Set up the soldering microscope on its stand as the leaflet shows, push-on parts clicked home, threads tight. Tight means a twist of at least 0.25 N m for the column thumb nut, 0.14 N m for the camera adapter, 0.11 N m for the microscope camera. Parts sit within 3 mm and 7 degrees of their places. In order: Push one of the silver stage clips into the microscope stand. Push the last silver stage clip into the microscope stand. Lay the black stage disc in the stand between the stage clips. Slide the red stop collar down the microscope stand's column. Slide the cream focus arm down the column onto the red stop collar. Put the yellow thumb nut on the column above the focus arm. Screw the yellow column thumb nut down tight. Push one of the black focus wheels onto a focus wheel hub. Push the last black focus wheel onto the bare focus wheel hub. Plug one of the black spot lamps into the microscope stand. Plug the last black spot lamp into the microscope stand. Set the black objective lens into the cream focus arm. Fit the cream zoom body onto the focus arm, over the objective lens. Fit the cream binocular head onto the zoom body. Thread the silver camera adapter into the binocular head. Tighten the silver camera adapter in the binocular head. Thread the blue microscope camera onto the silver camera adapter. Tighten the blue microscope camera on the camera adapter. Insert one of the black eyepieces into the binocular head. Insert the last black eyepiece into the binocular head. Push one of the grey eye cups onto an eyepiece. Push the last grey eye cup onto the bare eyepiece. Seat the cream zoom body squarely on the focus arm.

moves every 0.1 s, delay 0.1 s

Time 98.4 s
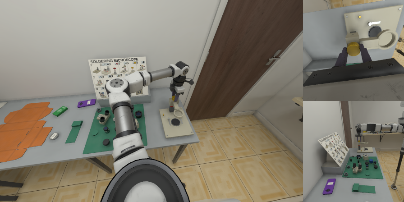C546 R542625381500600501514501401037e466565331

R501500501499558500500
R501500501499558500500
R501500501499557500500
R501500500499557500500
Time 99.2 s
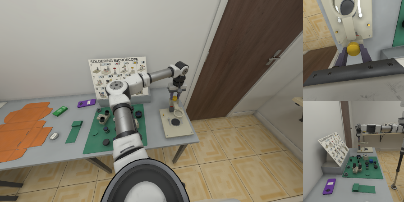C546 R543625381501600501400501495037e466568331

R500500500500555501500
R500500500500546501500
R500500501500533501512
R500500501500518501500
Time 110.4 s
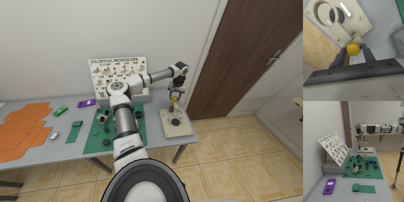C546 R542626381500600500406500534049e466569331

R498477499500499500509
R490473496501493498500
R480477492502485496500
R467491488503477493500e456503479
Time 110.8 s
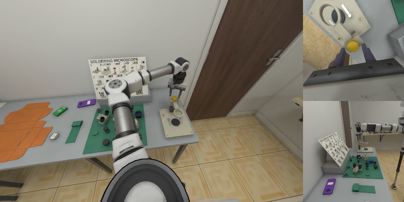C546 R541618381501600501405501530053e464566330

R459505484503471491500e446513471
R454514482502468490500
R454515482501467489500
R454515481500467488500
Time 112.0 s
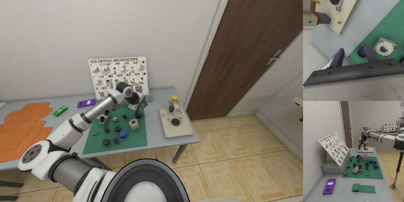C546 R485630359536590524459538417058e413591272

R454514482491472483500
R454514482491473482500
R455514482490473482500
R455513482489474481500
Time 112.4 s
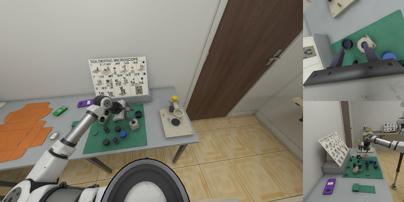C546 R466636352547582531506532405058e412602248

R456513483488476481500
R460513485489479483500
R468512488491483486500e509514481
R480515492494489491500
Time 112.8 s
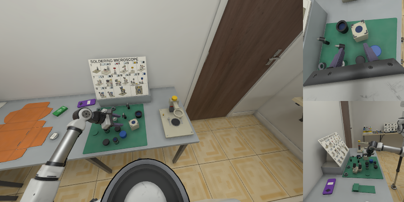C546 R447642344557574537545510411058e415609232

R490518496497495496500
R497514499
hold
R500500500500500500500
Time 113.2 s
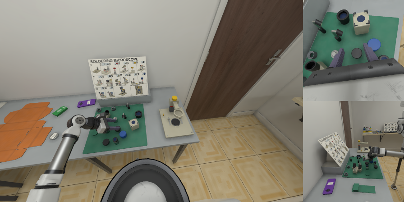C546 R442648342559571539555500416058e418613229

hold
R500501500e502496500
R500508498
R500516497
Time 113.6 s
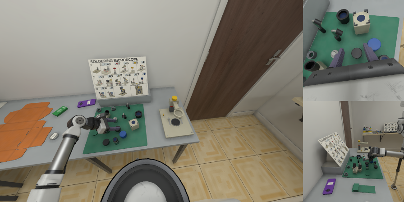C546 R442649342559571539555500416058e418614229

R500519498
R500516499
R500515499
R500514499
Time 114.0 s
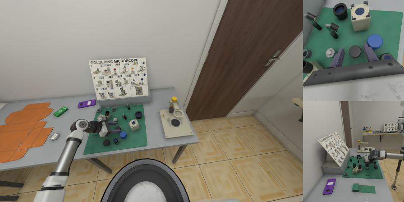C546 R442657341559571539554500416058e420617228

R500509500
hold
hold
R500500500500500500460
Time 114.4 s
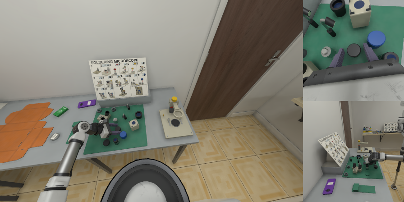C546 R442661341559571539555500416058e421619228

R500500500500500500460
R500500500500500500460
hold
R500500500500500500460
R500500500500500500490
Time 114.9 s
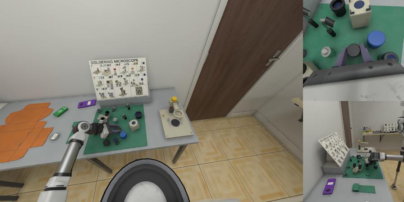C546 R442661341559571539554500416038e421619228

R500500500500500500490
R500500500500500500490
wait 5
R500489500
R500476500
R503463501500500501500
R510456503500500503500
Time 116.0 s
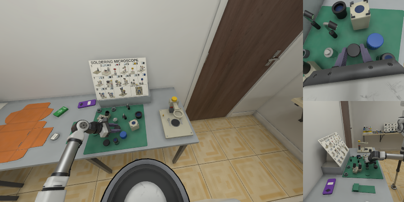C546 R442656341559571539555501416038e420617228

R525459509500500509500
R540468515500499514500
R550478519501499517500e485472529
R554484520501500519500e486472542
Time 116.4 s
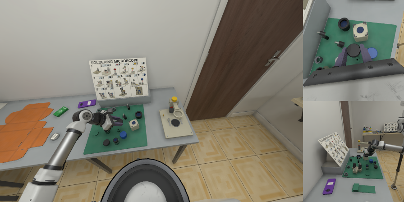C546 R451640345550578539555507417038e414605232

R555486520500500519500e488468555
R554486519500499519500e494465567
R554486519499499520500
R554486520499500520500
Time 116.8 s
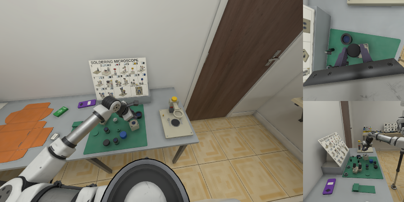C546 R474633353526588539551522417038e410592255

R554486520498500519500
R553486520498500519500
R554485520498500520500
R554484521497500520500
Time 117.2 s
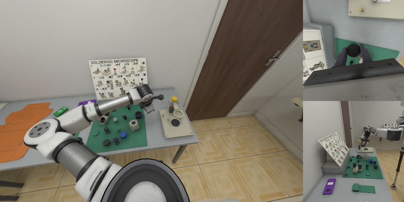C546 R498627362500593537543533416038e420575292

R555484520496500519500
R555484520496501519500
R555484520496501519500e587468546
R555483520495500519500e590467534
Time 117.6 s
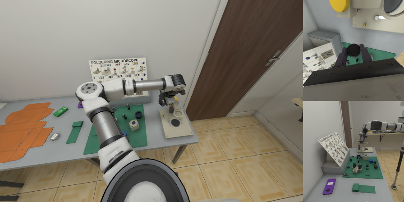C546 R521621370474591532533540414038e450561322

R556482519495500519500e595470523
R556484519495500518500e594485515
R555491519494500518500e598497507
R553501519493499519500e600506497
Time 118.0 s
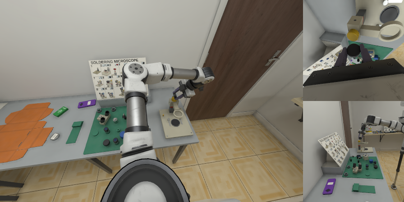C546 R544614378449583525522540411038e489550333

R542520514494500516500e586518493
R527541509495500513500
R510552505497500509500
R500550501498500505500
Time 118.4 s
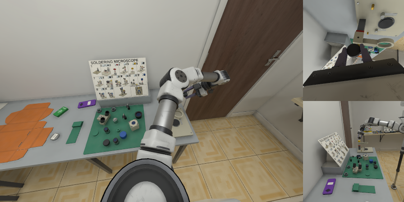C546 R562621384431570516514536408038e525558332

R490535499499501502500
R483518497499501501500
R486506498
hold
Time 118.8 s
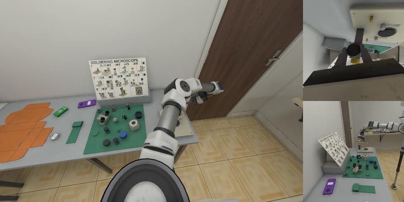C546 R559636383427567515512535407038e527567332

hold
R497500500
R494500499
R493500499
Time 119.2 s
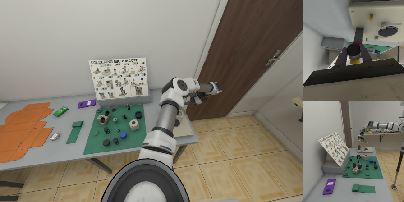C546 R557636383427567515512534407038e525566333

R494500499
R494499499
R494499499
R493500499
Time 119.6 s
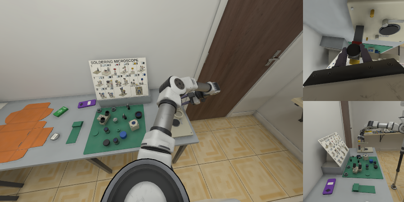C546 R555636383427567515512534407038e522565333

R493501499
R496501499500501500500
hold
hold
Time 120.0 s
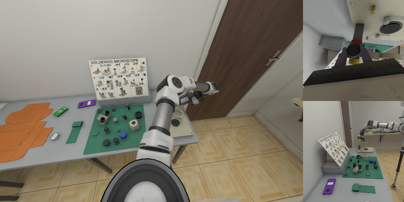C546 R552635383427567515512534407038e520564334

R497501500
R495502500
R494502500
R492503500
R491503499
R490504499
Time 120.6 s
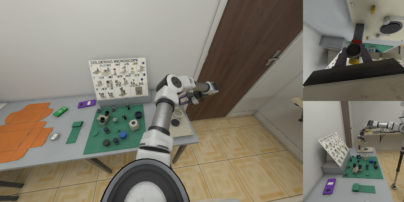C546 R552635383428567516512535407038e519564334

R490504499499499501500
hold
hold
R492503500
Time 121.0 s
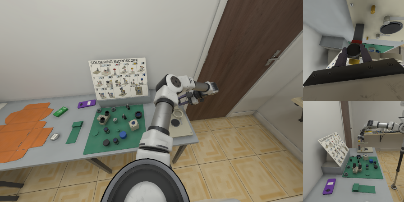C546 R552635383428568516512535407038e519564334

R495502500
R497501500
R498501500
R499500500
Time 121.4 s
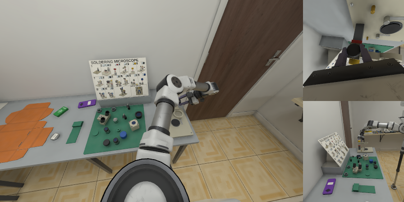C546 R553635383428567516512535407038e520564334

R500500500
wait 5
R500500500
R499501500500500500512
hold
hold
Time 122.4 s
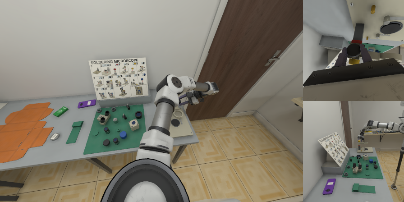C546 R552635383428567516512535407038e520564334

hold
hold
hold
hold
hold
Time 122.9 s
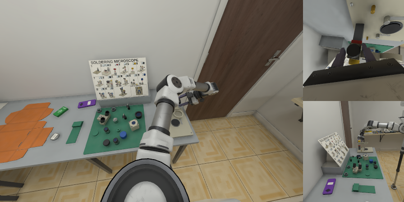C546 R552636383427567516512534407050e520564334

R509492498
R517482497500499500508
R522469496503496500500
R518461495508492499500
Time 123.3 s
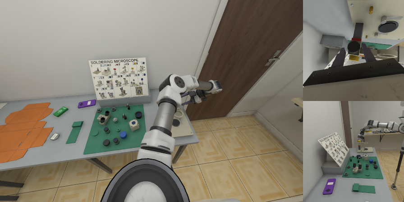C546 R557631382427567515513535407050e522563333

R503458492515485497500e500467493
R484462489520479496500e483460495
R465478483523476495500
R451496477523475495500
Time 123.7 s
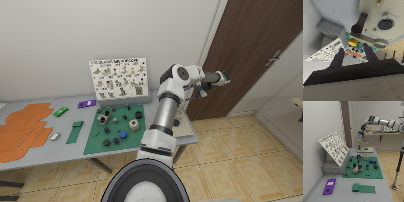C546 R556615378427567513535554423058e522551331

R443508473522476496500
R442513471521476496500e444486499
R442515471521477497500e446489496
R441515472521477497500
